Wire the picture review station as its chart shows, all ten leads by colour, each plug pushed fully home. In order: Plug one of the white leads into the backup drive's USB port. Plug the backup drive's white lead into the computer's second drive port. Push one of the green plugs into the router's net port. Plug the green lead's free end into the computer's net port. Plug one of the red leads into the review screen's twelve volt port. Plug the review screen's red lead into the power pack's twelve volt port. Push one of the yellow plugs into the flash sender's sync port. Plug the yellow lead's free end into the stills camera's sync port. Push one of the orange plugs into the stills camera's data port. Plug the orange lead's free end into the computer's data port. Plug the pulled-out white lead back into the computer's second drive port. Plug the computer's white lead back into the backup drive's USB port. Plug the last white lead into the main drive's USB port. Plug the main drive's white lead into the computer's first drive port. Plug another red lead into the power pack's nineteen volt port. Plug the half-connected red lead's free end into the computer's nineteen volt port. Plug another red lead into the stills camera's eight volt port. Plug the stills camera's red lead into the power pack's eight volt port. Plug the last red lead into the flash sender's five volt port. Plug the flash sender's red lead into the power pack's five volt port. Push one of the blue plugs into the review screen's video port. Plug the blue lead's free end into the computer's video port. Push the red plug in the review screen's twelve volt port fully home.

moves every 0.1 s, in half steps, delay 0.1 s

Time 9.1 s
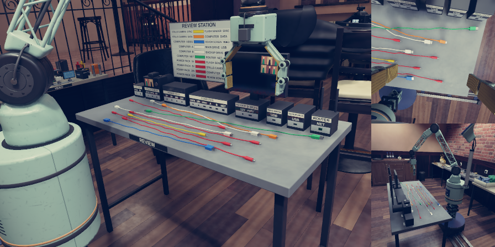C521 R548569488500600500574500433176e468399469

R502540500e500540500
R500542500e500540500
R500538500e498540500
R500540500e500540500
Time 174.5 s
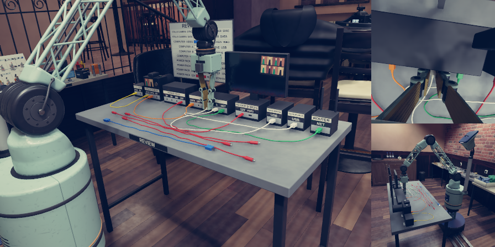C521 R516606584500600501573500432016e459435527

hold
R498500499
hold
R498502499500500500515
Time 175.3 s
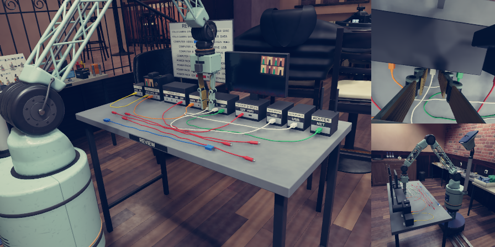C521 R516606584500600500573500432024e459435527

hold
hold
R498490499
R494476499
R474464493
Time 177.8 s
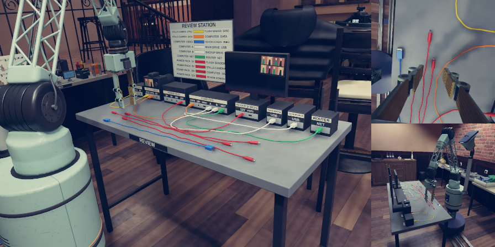C521 R416599598501600500565499576056e401418533

hold
hold
hold
R500514500502500501463
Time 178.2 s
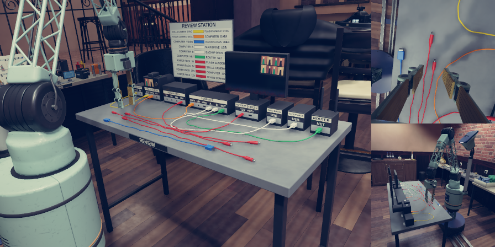C521 R416599599500600500565500576056e401418533

R501530503
R501544503
R501546503
R499536502
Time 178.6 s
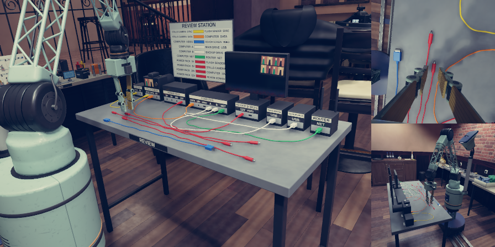C521 R416608599499600500565500576019e403422540

R499524502
R500510500
hold
R501502498
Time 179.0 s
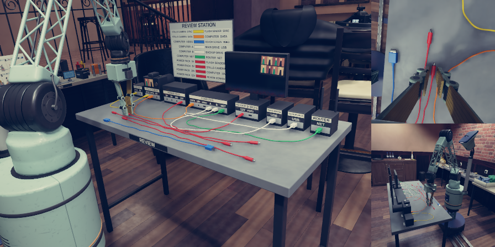C521 R416611599499600500565500576019e403424542

hold
R500500500500500500481
hold
hold
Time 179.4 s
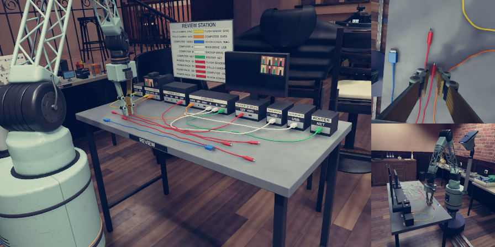C521 R416611599500600500565500576016e403424542

hold
hold
hold
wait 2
R500488500
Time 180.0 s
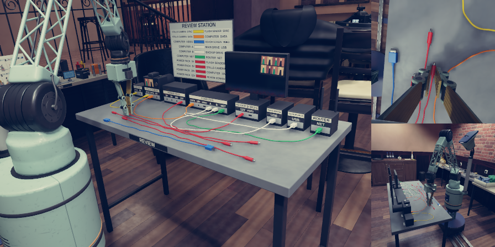C521 R416611599500600500565500576011e403424542

R502470501
R511446502500510500500
R524436508500524500500
R543456515499544502500
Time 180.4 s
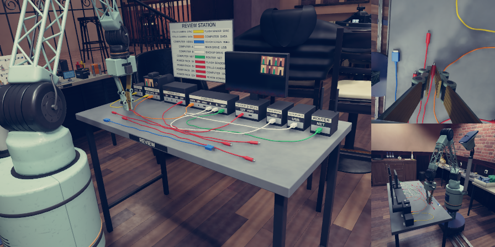C521 R418601600500600501571499570011e403419534

R561486524497562501500
R570502527498570499500
R570502525499570497500
R568502524501570498500
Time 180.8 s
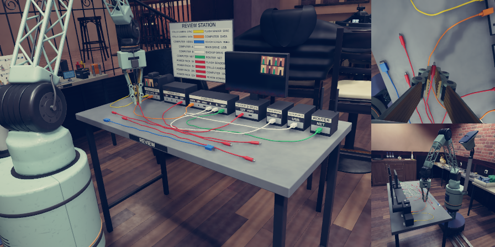C521 R432599605499600500596501528011e411421536

R570504525501570498500
R570502525499570497500
R568502524499570497500
R568502524500570496500
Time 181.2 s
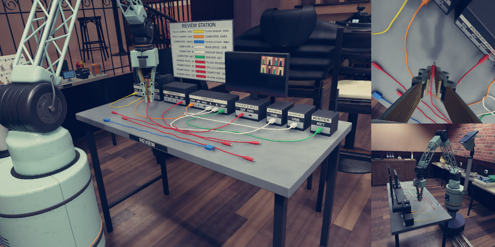C521 R447599610498600499597502474011e419426539

R570502525502568497500
R574510530502560497500
R577520532501548498500
R567526528501528498500
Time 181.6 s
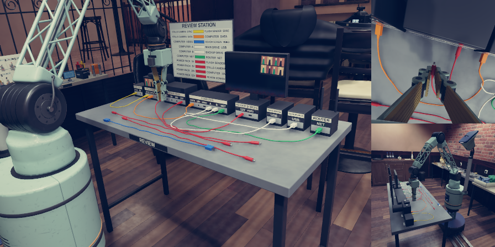C521 R463601616498600500576501434011e428431544

R553528524
R530522516
R514516511
R504508505
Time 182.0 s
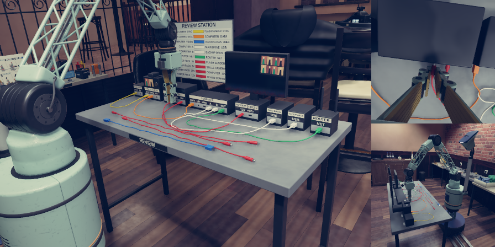C521 R471606620499600500573501431011e434437548

hold
hold
hold
hold
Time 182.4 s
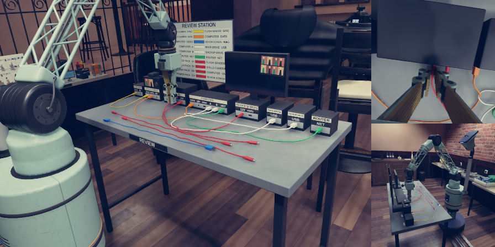C521 R471607621500600500573501432011e433437548

R505500503
R509500508
R510500511
R510500511
R510500511
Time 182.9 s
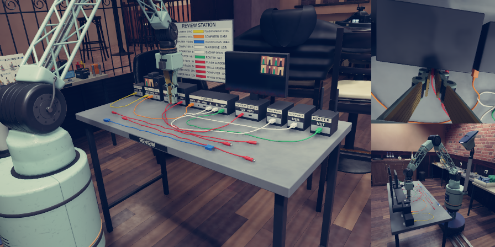C521 R473606622499600500573501432011e435438549

R511500512
R513500513
R514502516
hold
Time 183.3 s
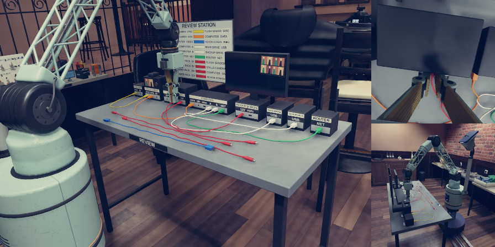C521 R474606624499600499573501432011e436440550

R510502511502500497500
hold
hold
R502502504
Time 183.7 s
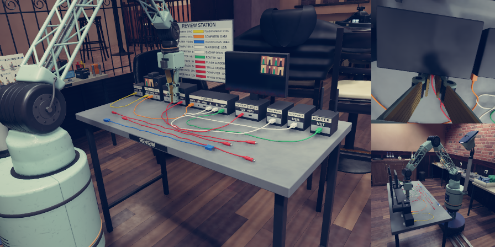C521 R474606624499600498573500432011e436440550

R499502497
R498502496
hold
hold
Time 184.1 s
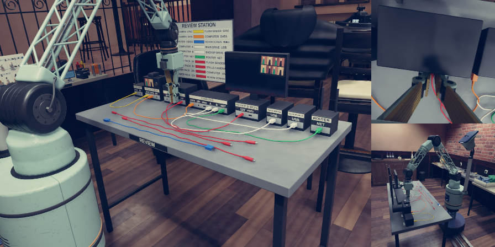C521 R474607624500600501573501432011e435439549

R499500497498500499514
R498500496500500500508
hold
hold
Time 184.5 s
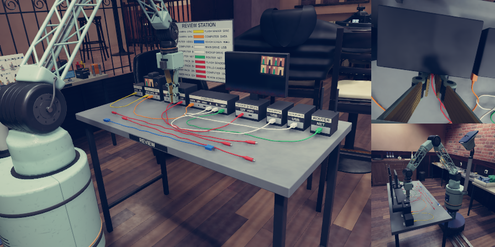C521 R474607623500600500573500432018e435439549

hold
hold
R500494500
R498480499
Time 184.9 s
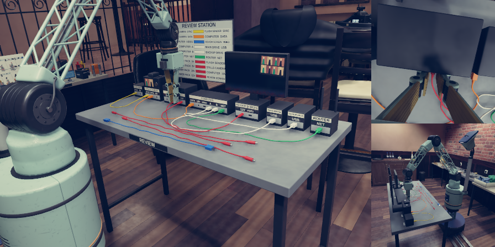C521 R474606623500600500573500432019e435438549

R496468481
R491462450
R500470417500504500537
R519484394500512500500
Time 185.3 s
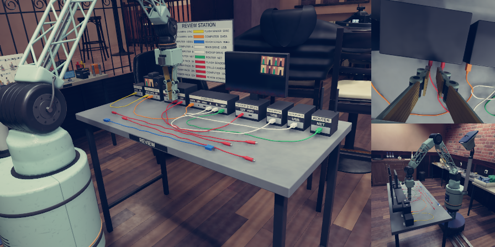C521 R473599613500600501572500431019e432430540

R542498384499520502500
R558502385497528501500
R567502389496532502500
R572500392494532501500
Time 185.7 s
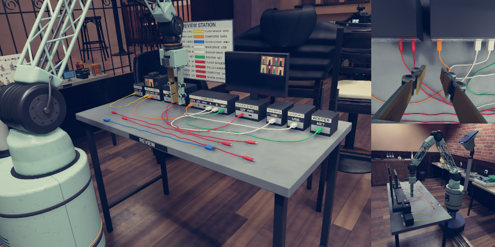C521 R484599589500600502558502419056e439424526

R575500391496532500500
R571502394496534500500
R572502392496534500500
R574502393497534498500
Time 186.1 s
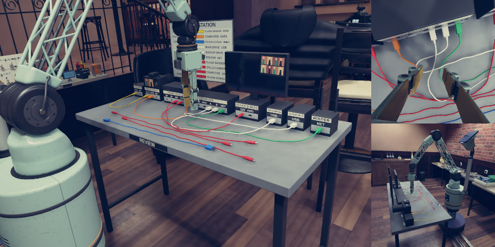C521 R500599565499600502536502407056e448422513

R573500390495532497500
R572502392494532499500
R574502393494532499500
R575502391495534497500
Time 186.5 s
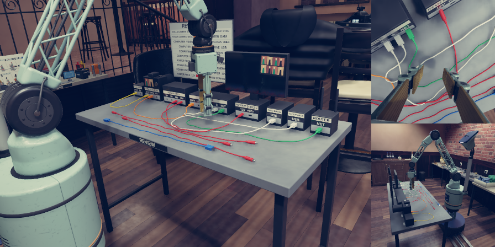C521 R515599542499600502513502401056e457421500

R572502392497534498500
R572502392497532498500
R573502390495532497500
R572502392494532499500
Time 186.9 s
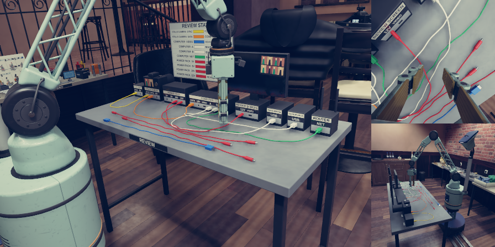C521 R531599519499600502488502401056e465422487

R570502395494532499500
R567502405495530497500
R555500419495524497500
R544502433495520497500
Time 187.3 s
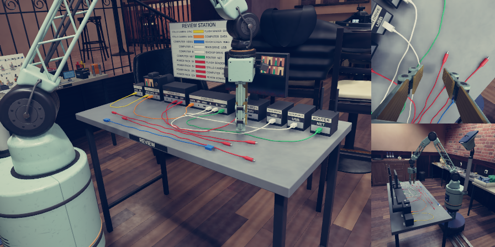C521 R544599498499600502467501406056e473424476

R534502453495514497500
R521500471497510498500
R512502484
hold
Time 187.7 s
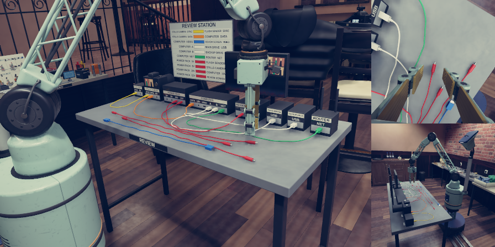C521 R549600491499600501459501409056e476425472

hold
hold
hold
R496512502498506499465
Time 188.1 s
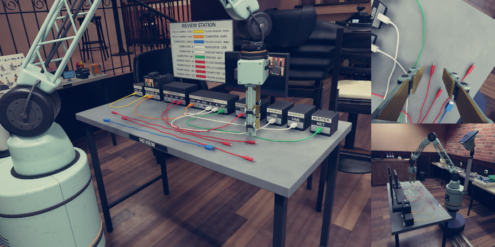C521 R549600491500600500460500409056e475425472

R491528506498510499500
R490542508500512500500
R490546505500510500500
R493538503500506500500
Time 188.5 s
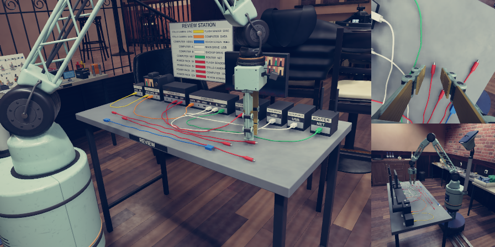C521 R547608492500600500452499412030e479428475

R496524502
R500510500
R500504500
hold
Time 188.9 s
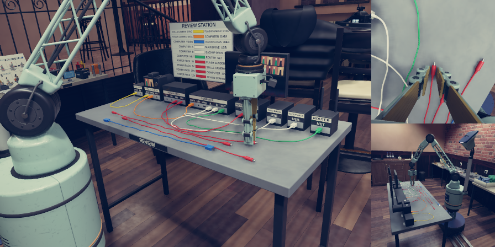C521 R547611492500600499452499413021e481430476

R500500500500500500479
hold
hold
hold
hold
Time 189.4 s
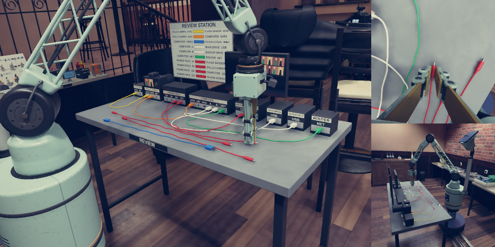C521 R547611492500600499451499413011e481430476

hold
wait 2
R500488500
R499472502
R494450510500492500500
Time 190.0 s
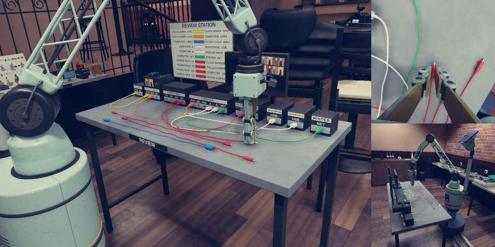C521 R547609492500600499451500413011e479428475

R487438525500482500500
R470452555500462500500
R456480581499444502500
R448498595499434502500
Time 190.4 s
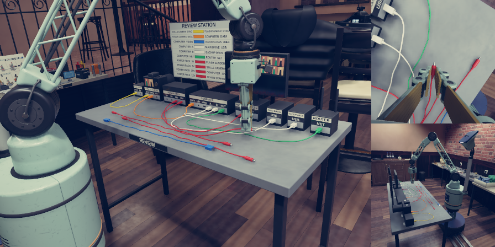C521 R543599501501600500471500404011e470423480

R447500596501432503500
R448500597503432502500
R448502597503432502500
R447502596502432504500
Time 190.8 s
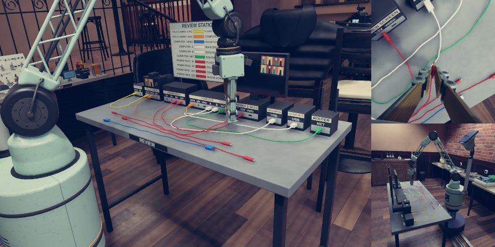C521 R531599522501600498522498402011e463422492

R447502596504434505500
R448502597504440505500
R448500597503450502500
R447502599503466502500
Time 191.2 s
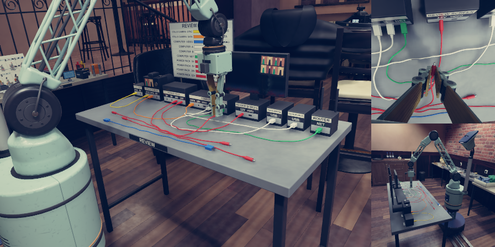C521 R520599543501600498564498423011e457422504

R446502598503482502500
R447502596
R447502596
R451504597
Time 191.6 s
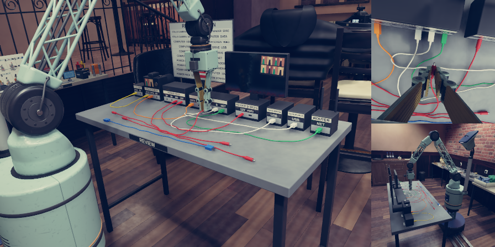C521 R508599564501600498573497432011e451424516

R457508596
R468514593
R479520586
R493526571
